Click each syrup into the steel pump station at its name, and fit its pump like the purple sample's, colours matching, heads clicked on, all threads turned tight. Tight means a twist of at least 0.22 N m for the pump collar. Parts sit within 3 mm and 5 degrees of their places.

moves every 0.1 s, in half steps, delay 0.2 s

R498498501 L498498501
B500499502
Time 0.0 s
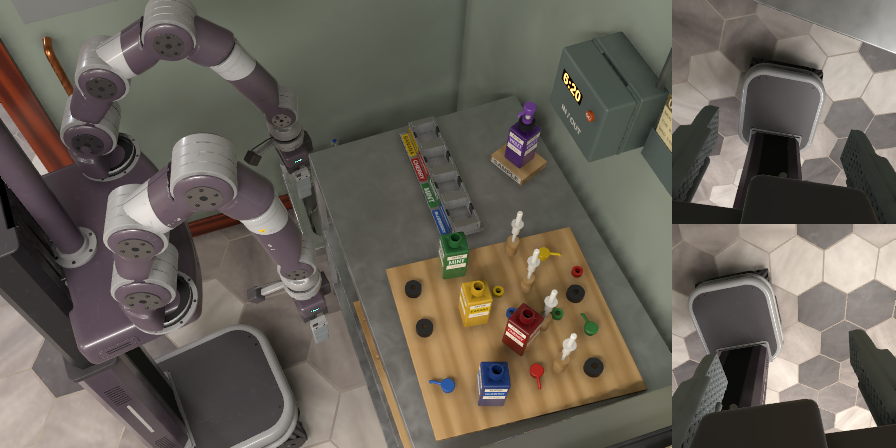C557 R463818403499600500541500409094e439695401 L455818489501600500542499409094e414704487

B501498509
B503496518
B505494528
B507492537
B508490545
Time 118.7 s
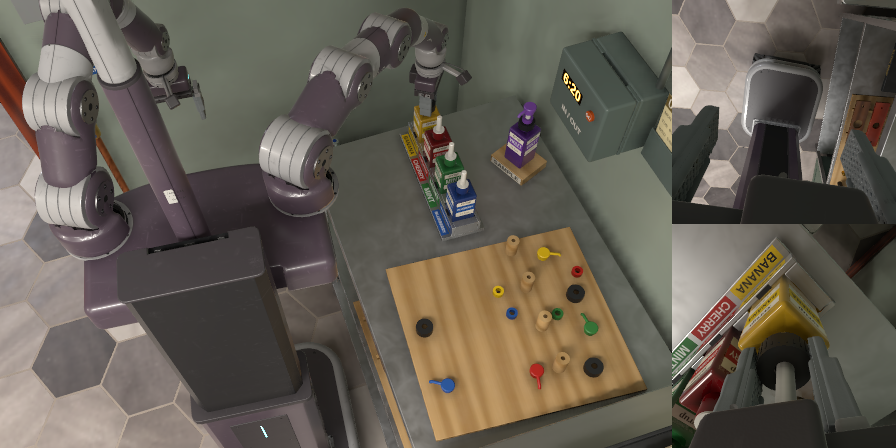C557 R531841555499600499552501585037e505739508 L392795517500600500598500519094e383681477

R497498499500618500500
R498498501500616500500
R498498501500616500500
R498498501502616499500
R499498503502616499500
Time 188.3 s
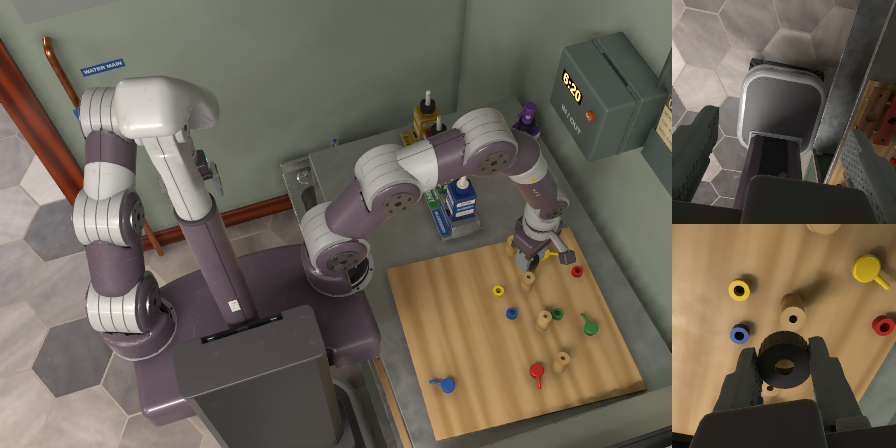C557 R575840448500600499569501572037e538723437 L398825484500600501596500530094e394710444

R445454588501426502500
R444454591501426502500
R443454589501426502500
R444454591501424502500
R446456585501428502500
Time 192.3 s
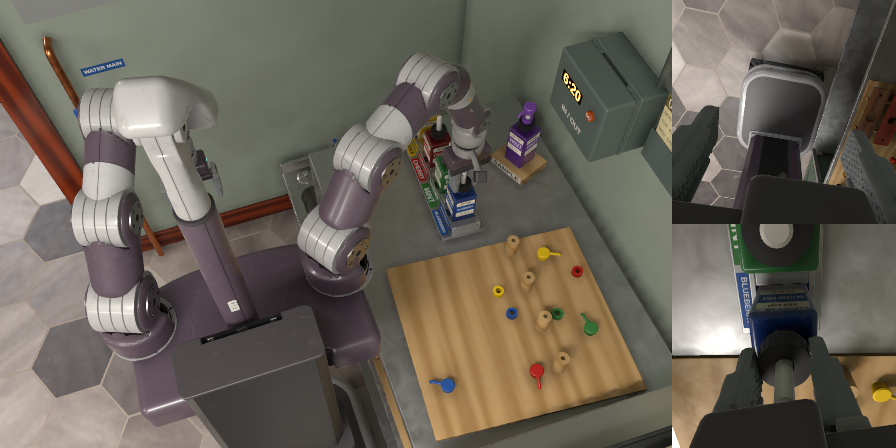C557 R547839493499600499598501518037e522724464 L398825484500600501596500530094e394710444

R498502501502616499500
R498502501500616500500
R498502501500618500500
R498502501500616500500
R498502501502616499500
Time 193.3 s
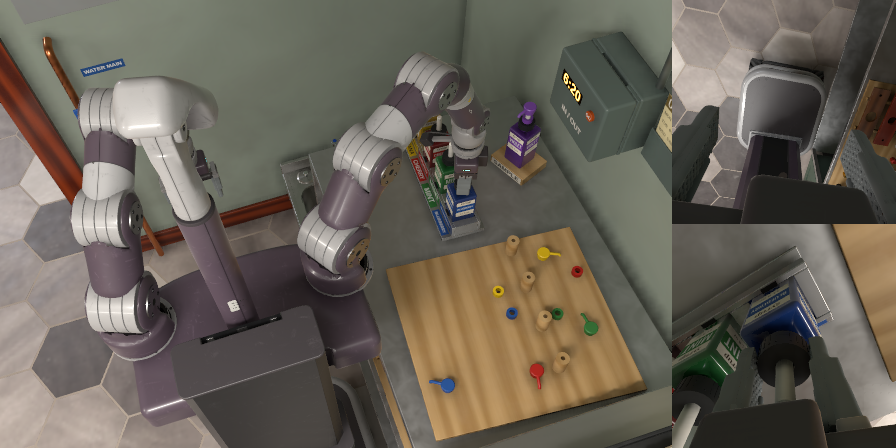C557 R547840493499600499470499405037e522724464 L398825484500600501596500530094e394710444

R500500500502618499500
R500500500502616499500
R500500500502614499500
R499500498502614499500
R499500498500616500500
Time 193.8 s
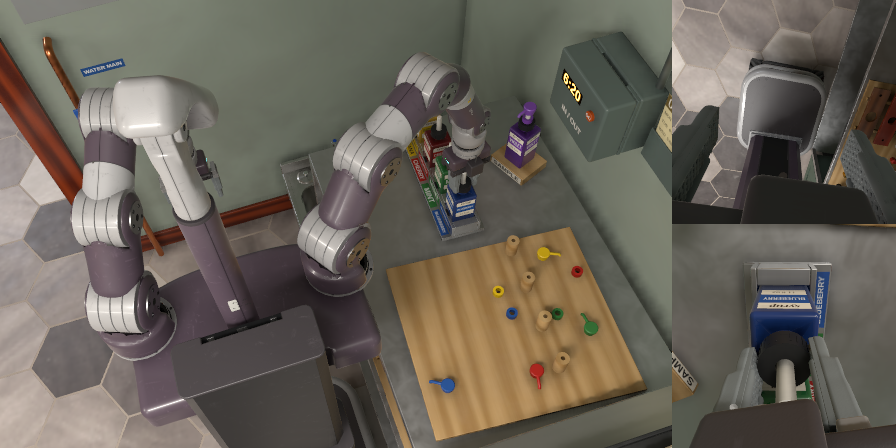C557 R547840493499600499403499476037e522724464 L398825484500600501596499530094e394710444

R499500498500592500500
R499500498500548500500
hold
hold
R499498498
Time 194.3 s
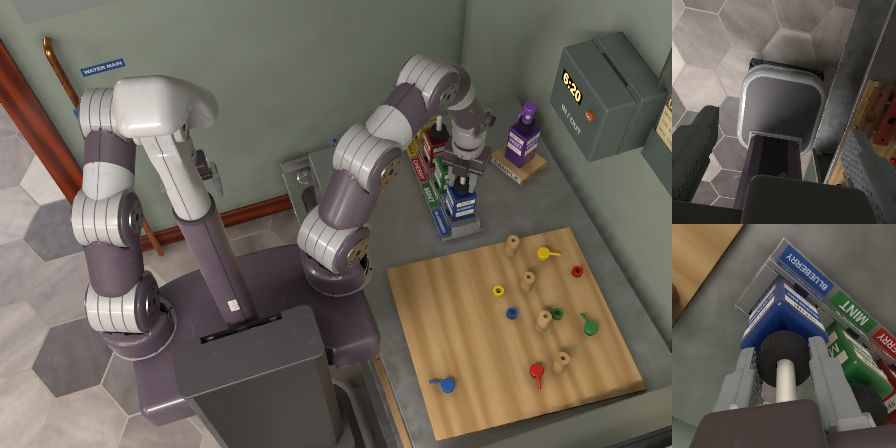C557 R547840493499600500411499546037e522724464 L398825484500600501596500530094e394710444

hold
hold
hold
R499498498500500500510
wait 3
R498498497500498500500
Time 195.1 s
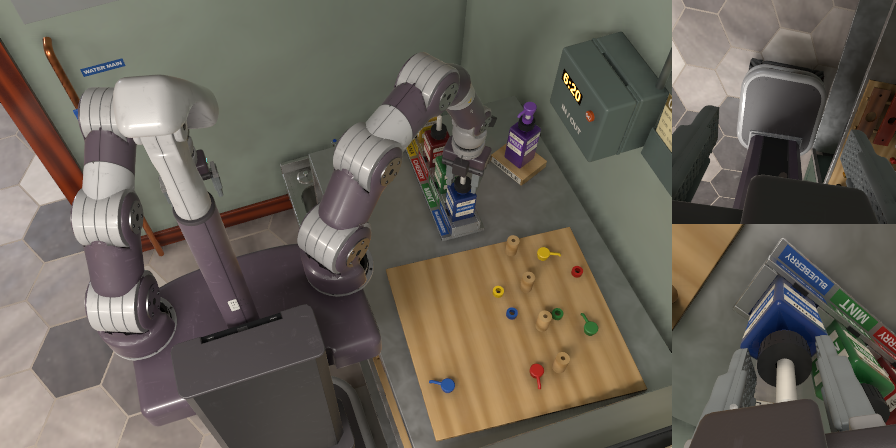C557 R547840494499600499411499546047e522724464 L398825484500600500596500530094e394710444

R498498497502464499500
R499500498502420499500
R499500498500394500500
R497498499500386500500
R497498499500384500500
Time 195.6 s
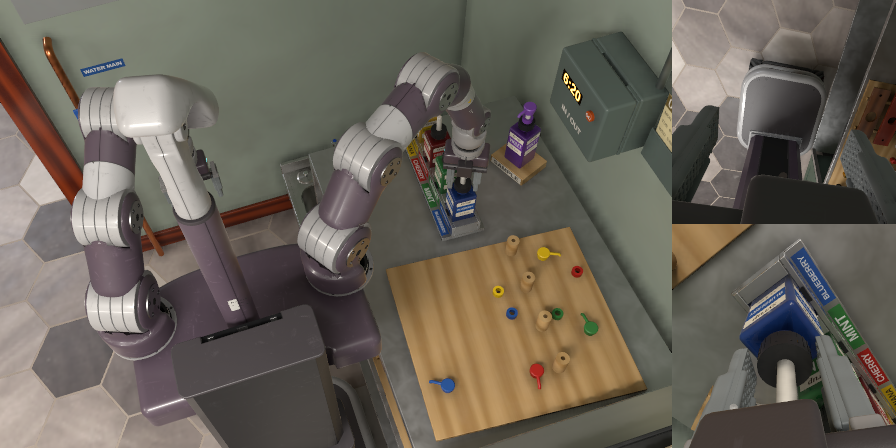C557 R547840494499600500400499501047e522724464 L398825484500600501596500530094e394710444

R499498498500384500500
R498498497500384500500
R498496497500386500500
R499496498500384500500
R499498498500384500500
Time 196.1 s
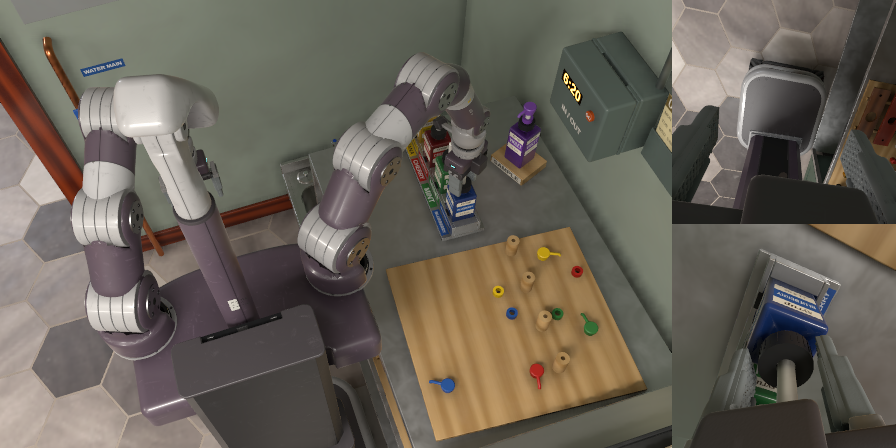C557 R547840494499600499448499415047e522724464 L398825484500600500596500530094e394710444

R499498498500384500500
R498498497501386502500
R498496497501384502500
R498498497500386500500
R499498498500386500500
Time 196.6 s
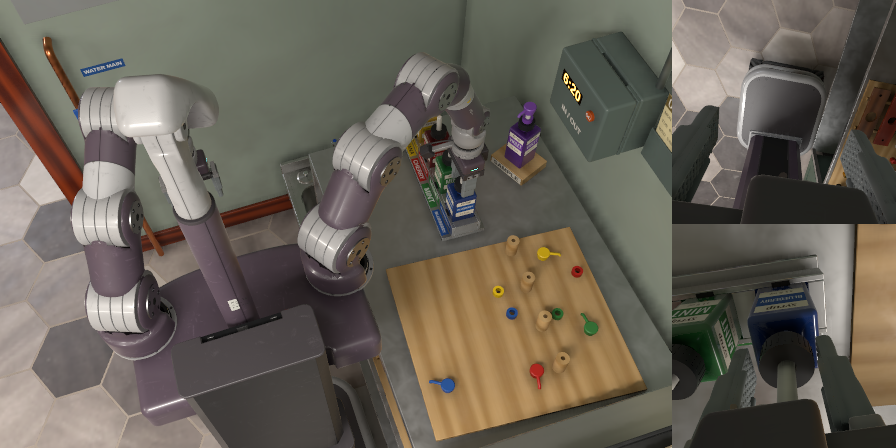C557 R547840494499600500547500412047e522724464 L398825484500600500596500530094e394710444

R499498498500384500500
R499496498502384499500
R498498497502384499500
R500498496500386500500
R500498496500386500500
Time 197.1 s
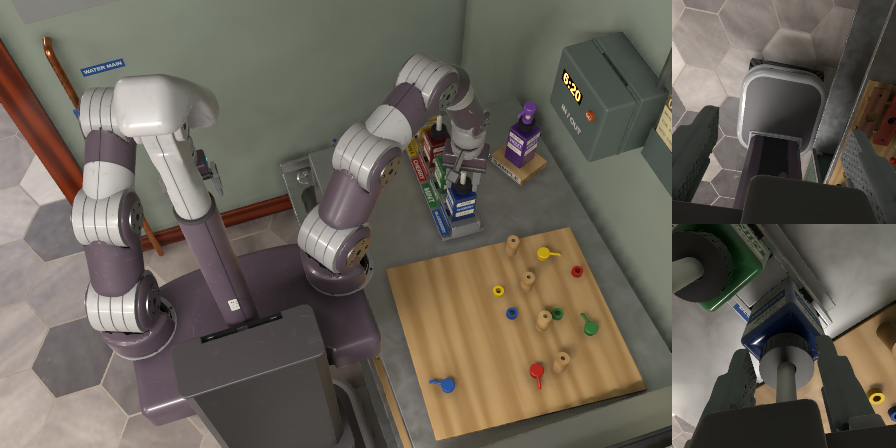C557 R547840494499600500600501496047e522724464 L398825484500600500596500530094e394710444

R499496498500386500500
R499498498500386500500
R499498498500384500500
R499498498500384500500
R499496498502384499500
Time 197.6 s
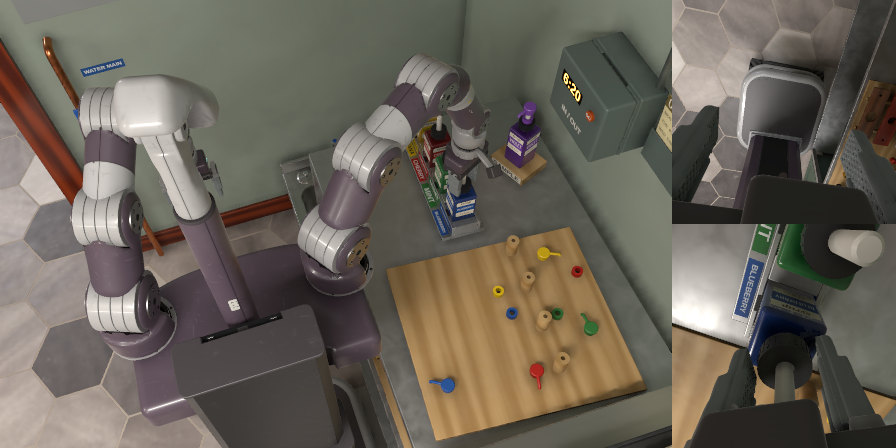C557 R547840493499600499555501584047e522725464 L398825484500600500596500530094e394710444

R499498498502384499500
R500498496500386500500
R499498498500388500500
R499498498500420500500
hold
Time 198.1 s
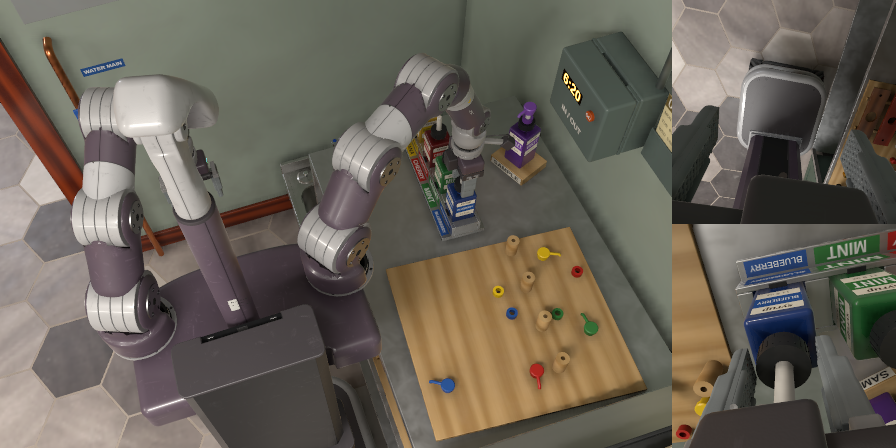C557 R547840494499600499457500590047e522725464 L398825484500600501596500530094e394710444

hold
R498496497502500499500
hold
R499498498500500500500
hold
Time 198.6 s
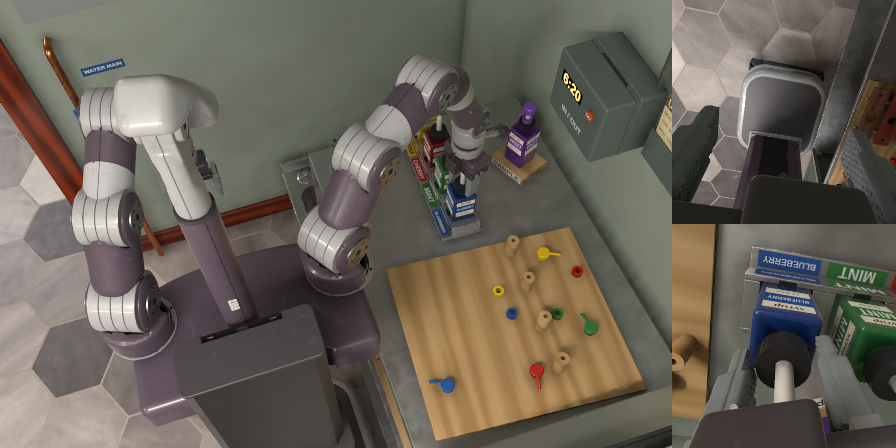C557 R547840493500600500444500583047e521724464 L398825484500600500596500530094e394710444

R499498498
hold
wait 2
R499496494
hold
hold
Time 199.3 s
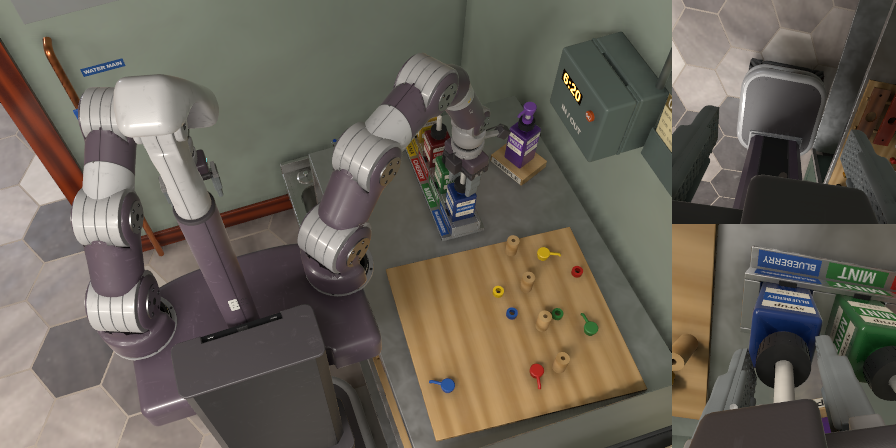C557 R547840494499600499444500583047e522724464 L398825484500600501596500530094e394710444

hold
R499498498500500500487
hold
hold
hold
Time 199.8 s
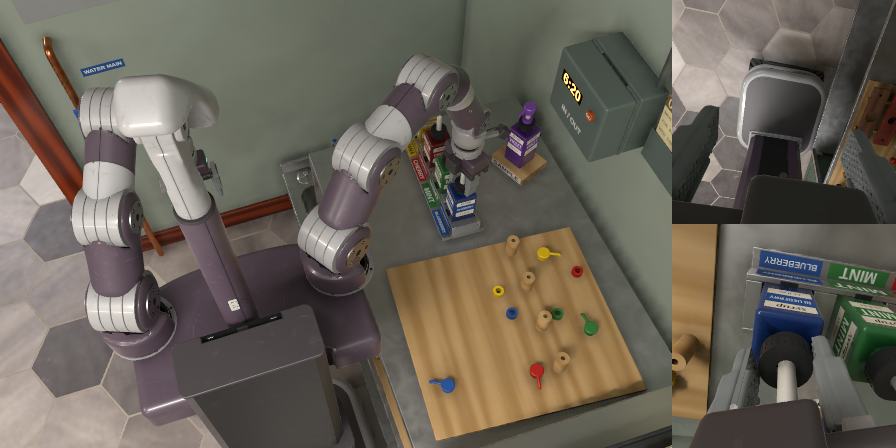C557 R547840493499600499444500583037e522724464 L398825484500600500596500530094e394710444

R498498497500518500500
R498498497500560500496
R498498497500596500500
R498498497500612500500
R498498497500616500500
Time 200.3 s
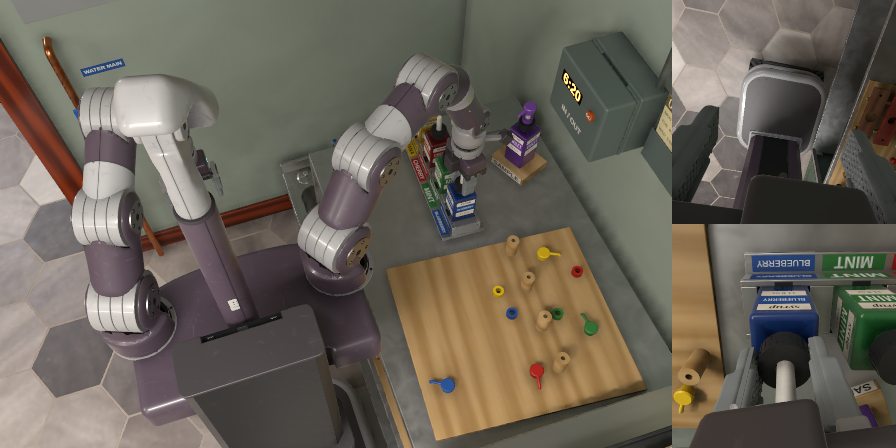C557 R547840493499600499478500598037e522724464 L398825484500600500596500530094e394710444

R498498497500616500500
R498498497500614500500
R497498495500616500500
R497498495500616500500
R497498495500616500500
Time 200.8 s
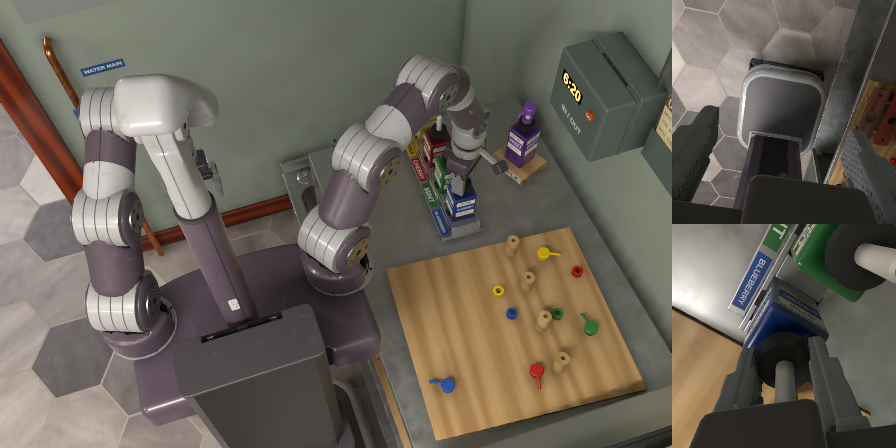C557 R547840493499600500572501569037e522724463 L398825484500600500596500530094e394710444

R497498495500616500500
R497498495500616500500
R497498495500616500500
R496498498500616500500
R496498498500616500500
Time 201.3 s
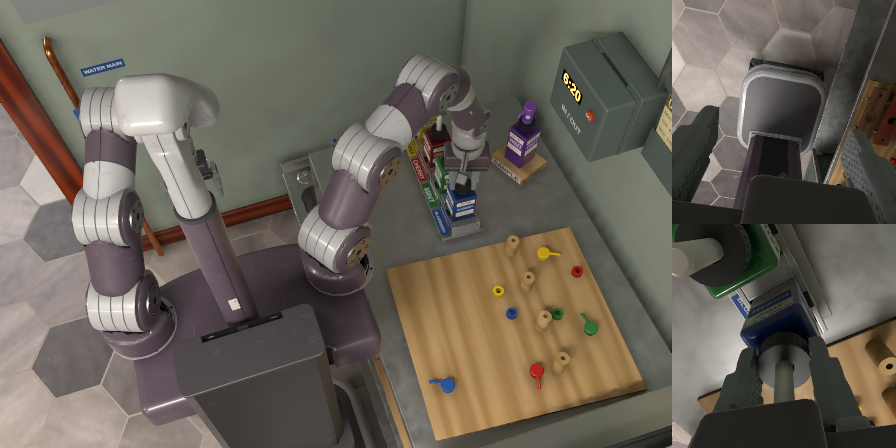C557 R547840493499600500596501473037e522724463 L398825484500600500596500530094e394710444

R496498498500616500500
R496498498498616501500
R496498498498616501500
R496498498500616500500
R498498497500614500500
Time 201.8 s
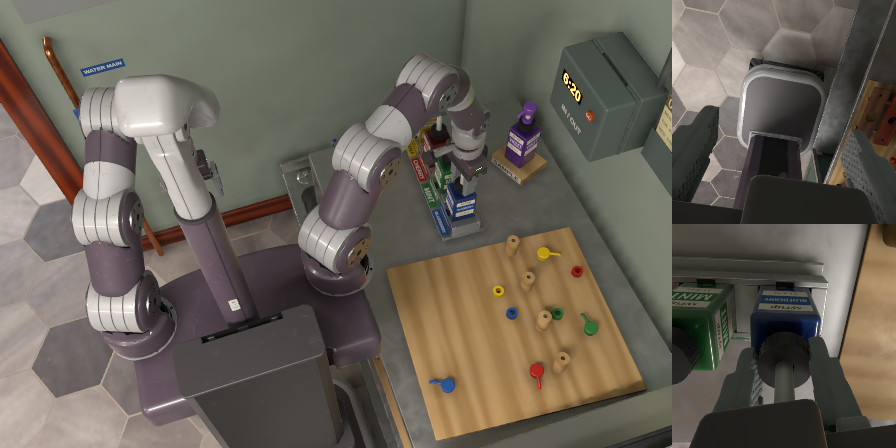C557 R547840493499600500525500403037e522725464 L398825484500600500596500530094e394710444

R498498497500616500500
R498498497500614500500
R498498497500614500500
R498498497500616500500
R498498497500618500500
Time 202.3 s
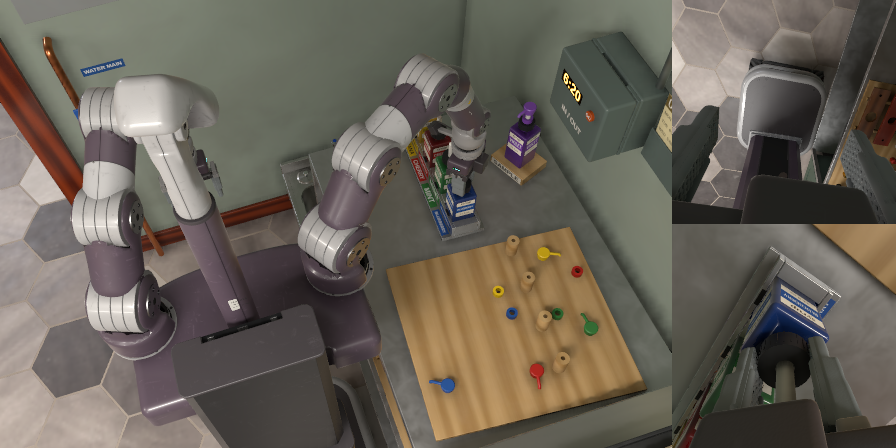C557 R547840493499600500431499428037e522725463 L398825484500600500596500530094e394710444

R498498497500616500500
R498498497500616500500
R498498497500616500500
R498498497500598500500
R498498497500556500500
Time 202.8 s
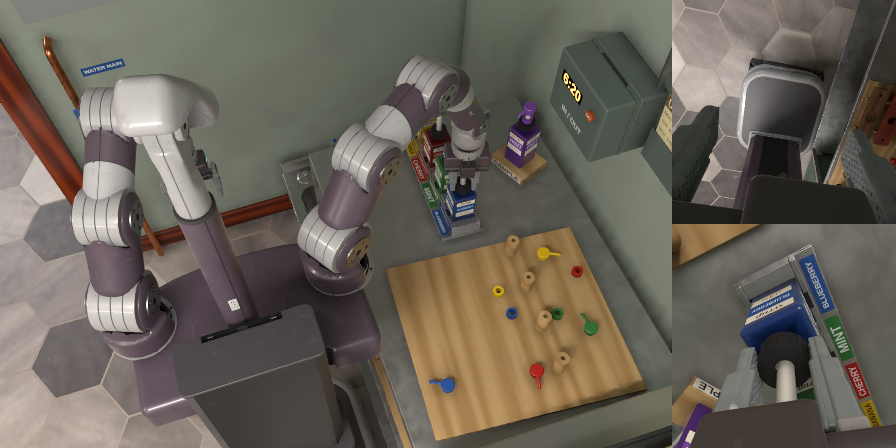C557 R547840493499600500403499523037e522725463 L398825484500600500596500530094e394710444

hold
hold
R498498497500500500510
hold
R499498498500498500500
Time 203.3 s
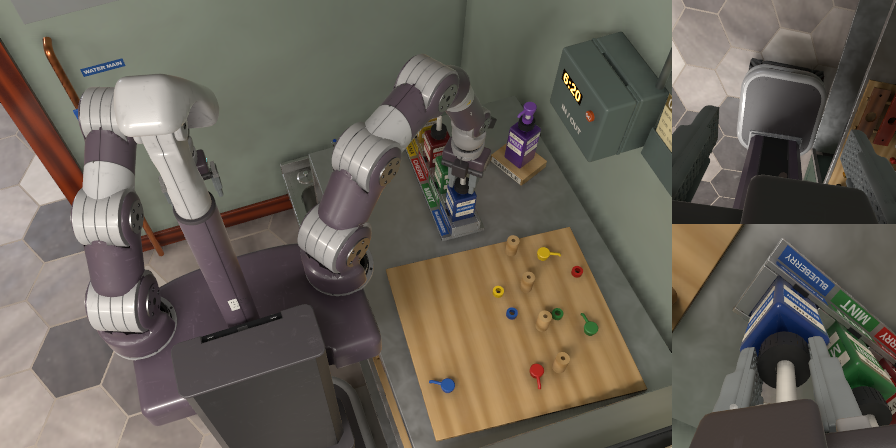C557 R547841493499600500411499547047e522725463 L398825484500600500596500530094e394710444

R499498498500464500500
R499498498500424500500
R499496498502400499500
R499496498502392499500
R499498498500392500500
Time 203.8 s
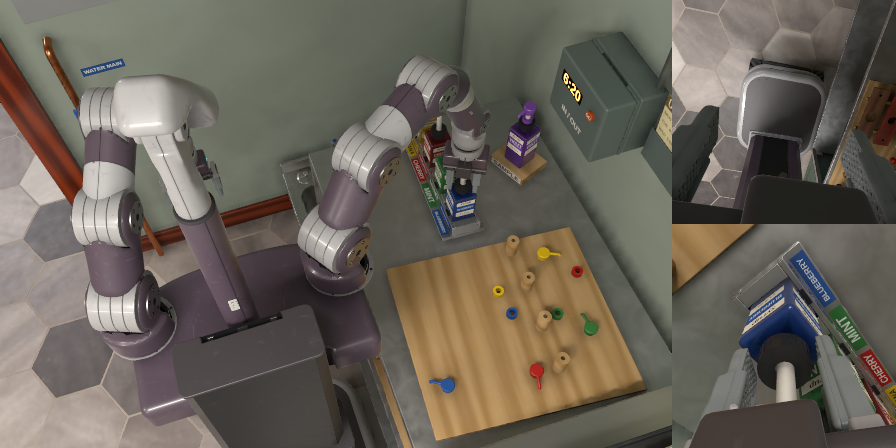C557 R547841493499600500400499504047e522725463 L398825484500600500596500530094e394710444

R499498498500390500500
R499498498500392500500
R498498497500396500500
R498498497500426500500
hold
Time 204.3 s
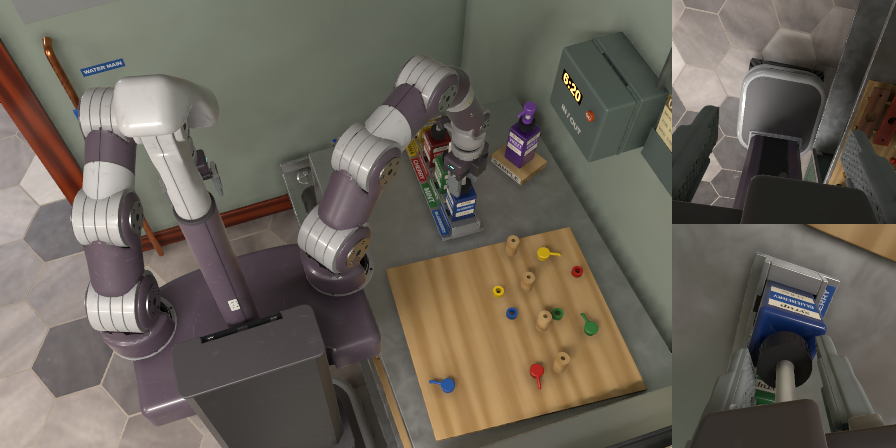C557 R547841493499600500440499420047e522725463 L398825484500600500596500530094e394710444

R499496498500494500500
hold
R499498498500500500485
hold
hold
R498498497
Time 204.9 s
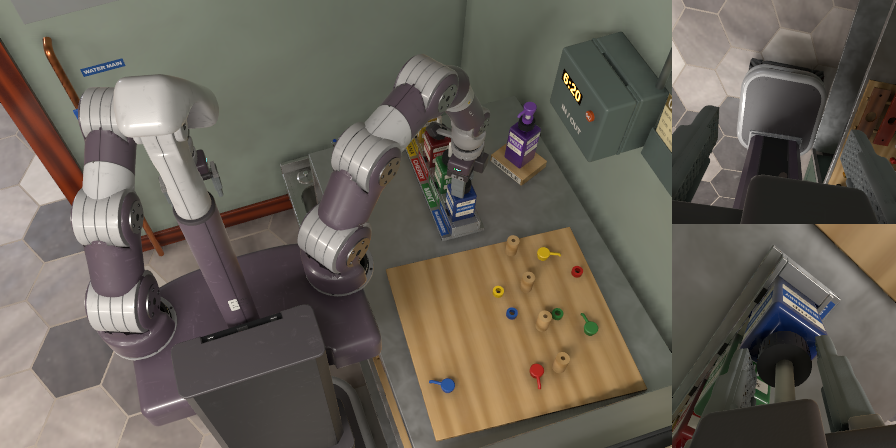C557 R547841493499600500452499412037e522725463 L398825484500600500596500530094e394710444

R498498497500504500500
R498498497500536500494
R498498497500578500500
R498498497500602500500
R498498497500610500500
R498498497500610500500
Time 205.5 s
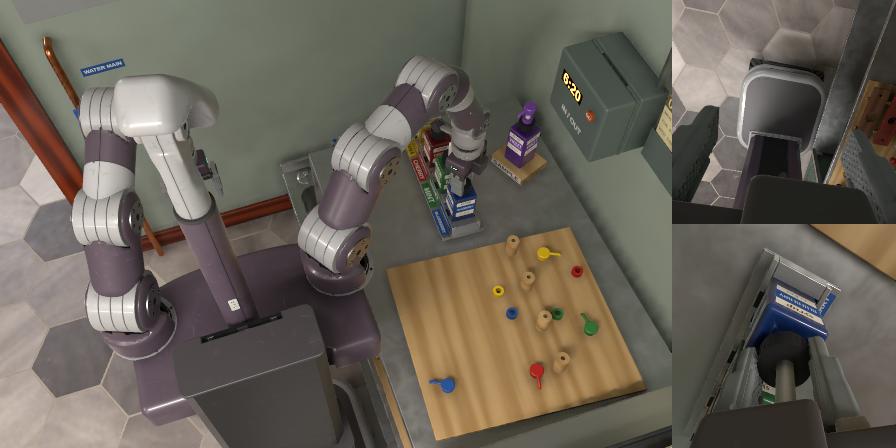C557 R547841493499600500424499435037e522725463 L398825484500600500596500530094e394710444

R498498497500608500500
R498498497500584500500
R498498497500554500500
R498498497500530500500
R498498497500522500500
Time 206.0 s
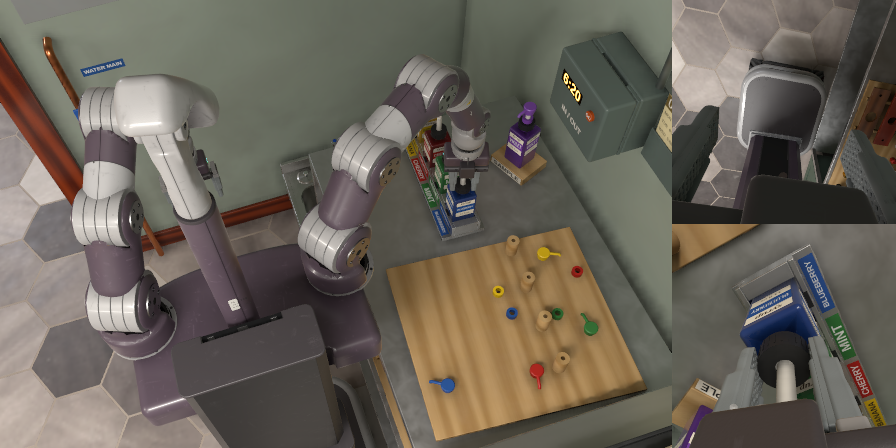C557 R547841493499600500401499515037e522725463 L398825484500600501596500530094e394710444

hold
hold
R499498498500504500520
hold
hold
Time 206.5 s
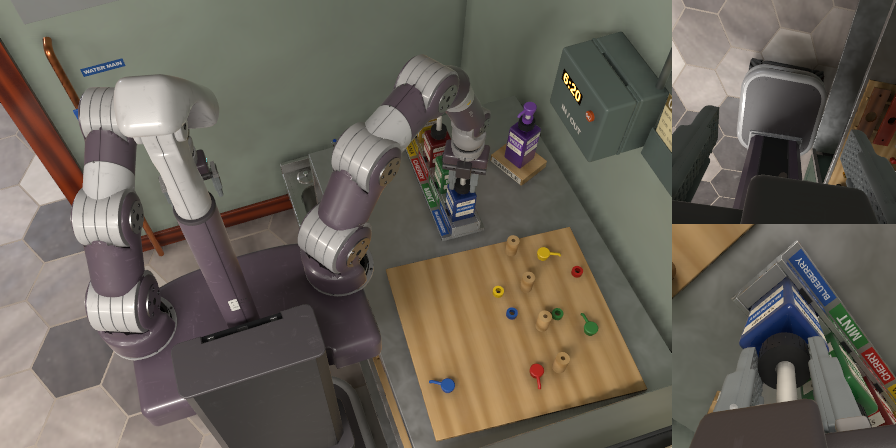C557 R547841493499600500403499525039e522725463 L398825484500600500596500530094e394710444

hold
hold
R498486497
R500472496
R504446491502502499500
R510426482
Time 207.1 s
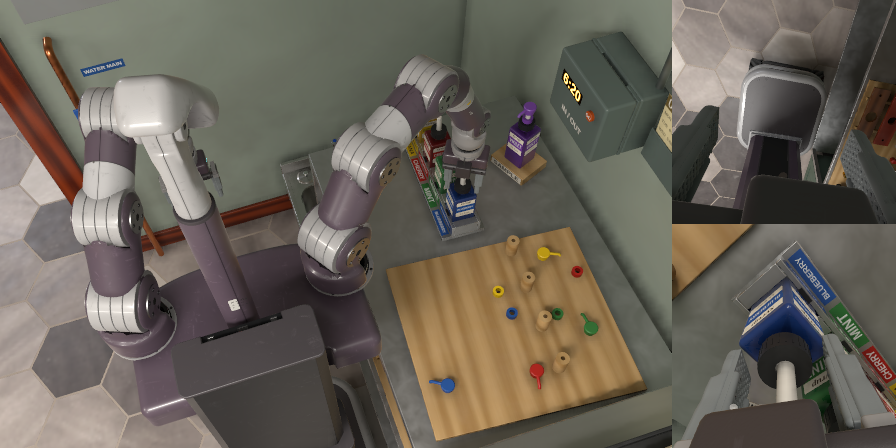C557 R547839493499600499404499527057e521723463 L398825484500600500596500530094e394710444

R522426466500504500500
R531444450498506501500
R542480434498508501500
R552512423500510500500
R555536416500512500500
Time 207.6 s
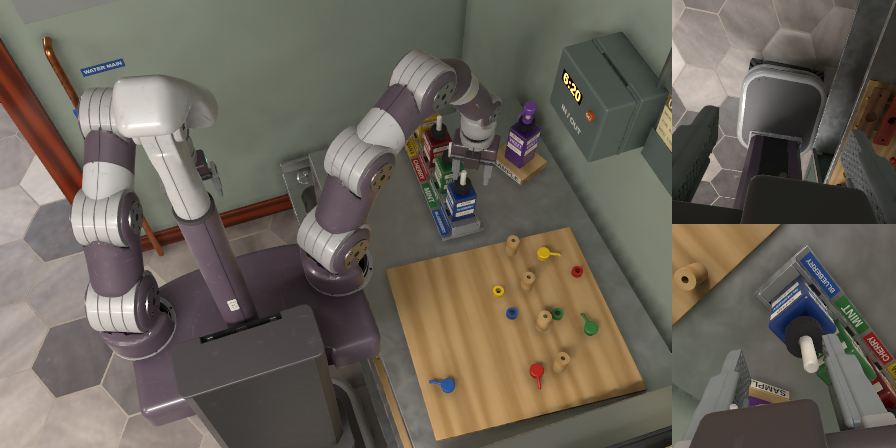C557 R552824486499600500405499530057e521714453 L398825484500600500596499530094e394710444

R557544415499512498500
R555546416499510498500
R554546415499510498500
R556548414499510498500
R557548415499510498500
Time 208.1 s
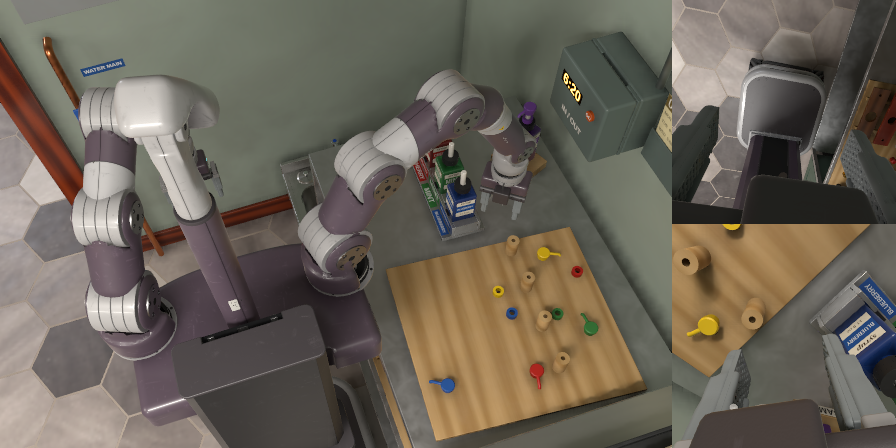C557 R567834465499600500408499539057e533721444 L398825484500600500596499530094e394710444

R557548415499510498500
R555548416499510498500
R556548414499510498500
R555548416499510498500
R553546420499510498500
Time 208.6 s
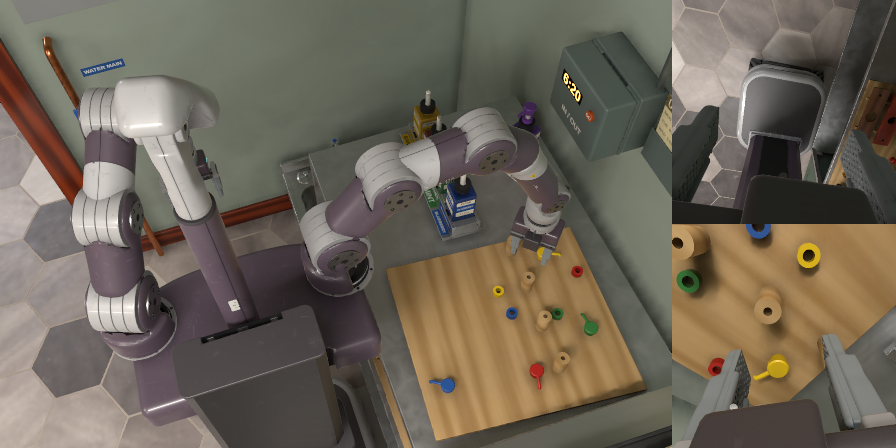C557 R582847445499600501412498548057e546733432 L398825484500600501596499530094e394710444

R550542427499510498500
R538532443499508498500
R524520462
R510508482499502498500
R503502494
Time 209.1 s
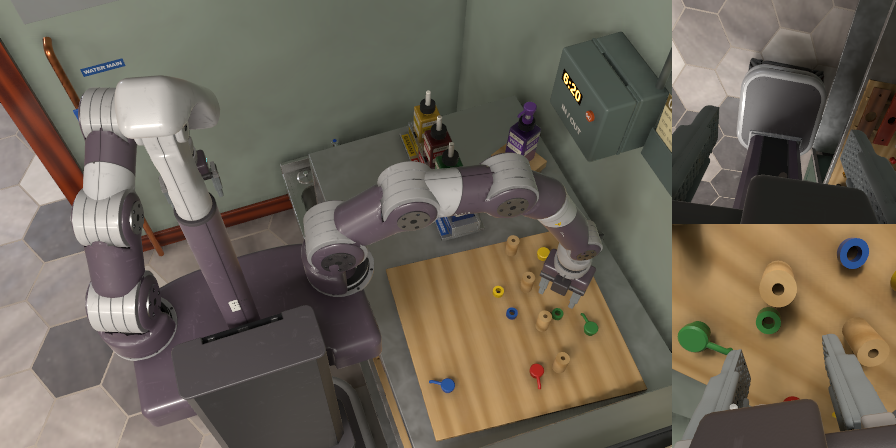C557 R594858427498600501416498555057e553745422 L398825483500600501596500530094e394710444

hold
hold
hold
hold
hold
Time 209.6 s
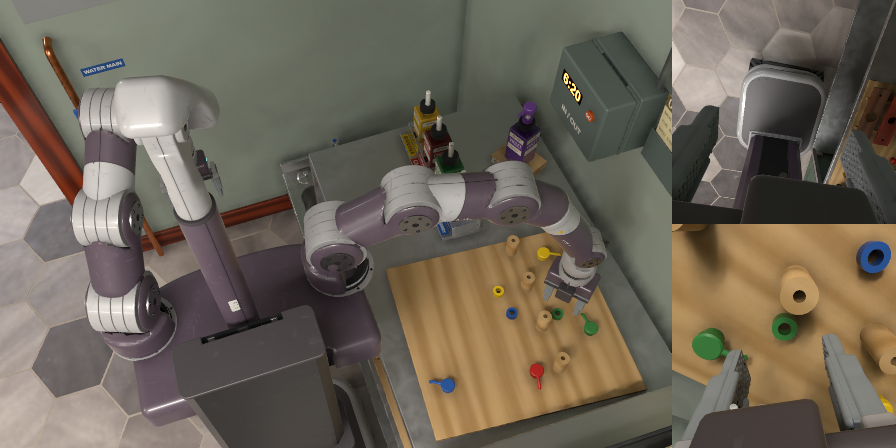C557 R595859426499600500417499555057e553746422 L398825484500600501596500530094e394710444

R498498501
hold
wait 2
R497512499
R497528499
R499542498
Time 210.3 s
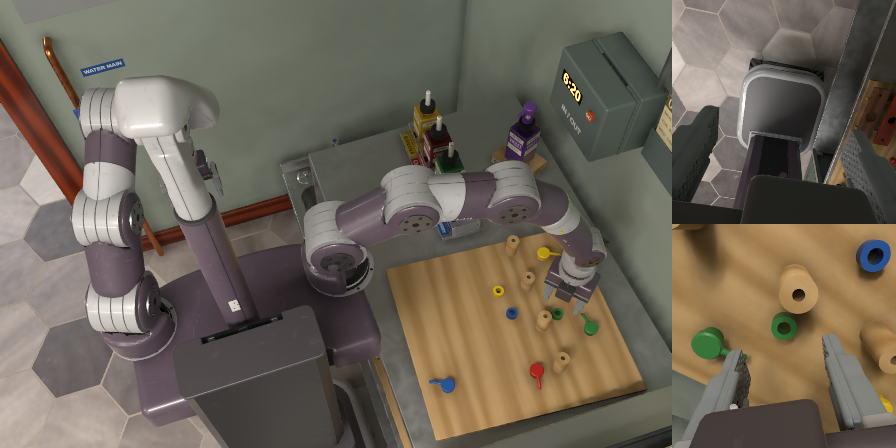C557 R595860426499600500417499555057e553747422 L398825484500600501596500530094e394710444

R499548498
R499548498
R497542499
R497530499
R498518501
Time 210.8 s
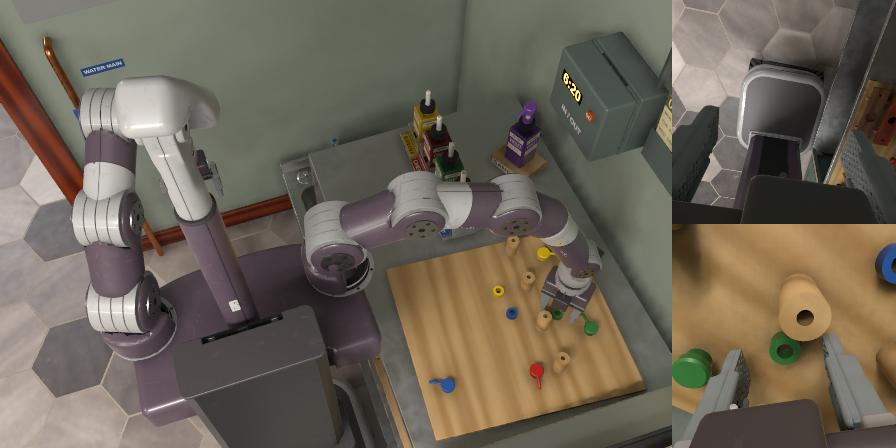C557 R595871426499600500417499555057e555757422 L398825484500600501596500530094e394710444

R500508500
hold
R499498498
hold
R497498499501500497464
hold
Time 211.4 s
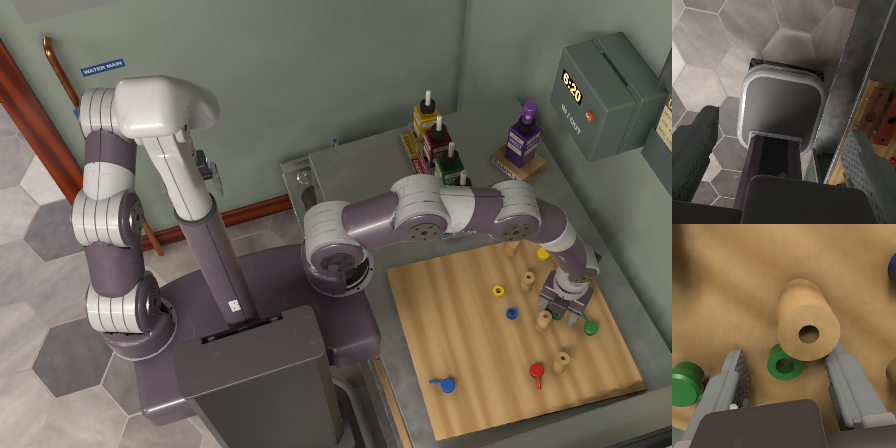C557 R595874426499600500417499555057e555760422 L398825484500600501596500530094e394710444

R497498499500500500500
hold
R499496498
R499484498
R497468499
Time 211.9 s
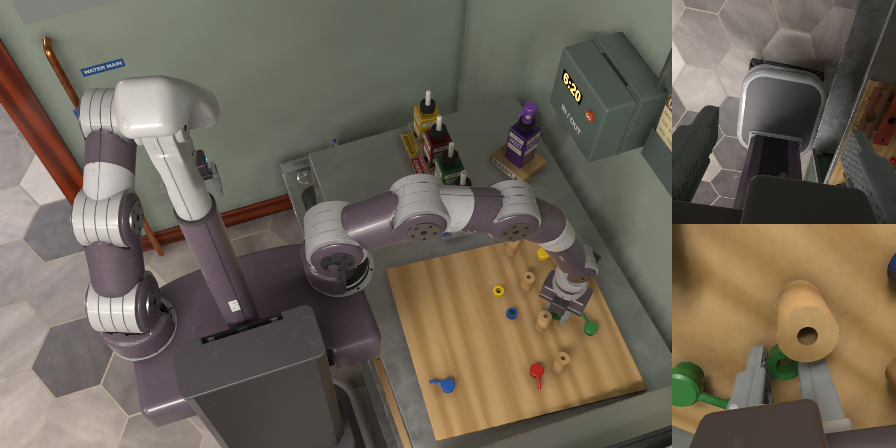C557 R595874426499600500417499555024e555760422 L398825484500600501596500530094e394710444

R494444501
R491426505
R476422519500498500500
R456432535501496502500
R440440552499492503500e475426536 Le501500497
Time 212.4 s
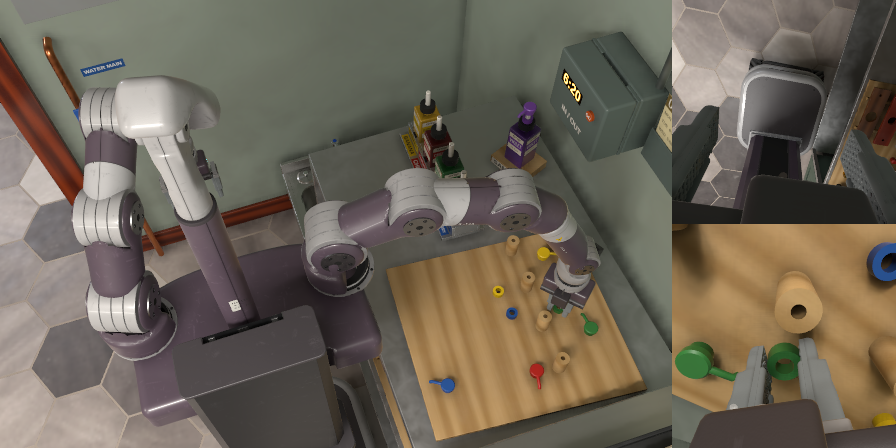C557 R594862427500600500417500555024e552746423 L398825483500600501596500530094e394710444

R429446565499492503500
R426452571501492502500
R427454573501492502500
R431452575501490502500
R433450579501490502500
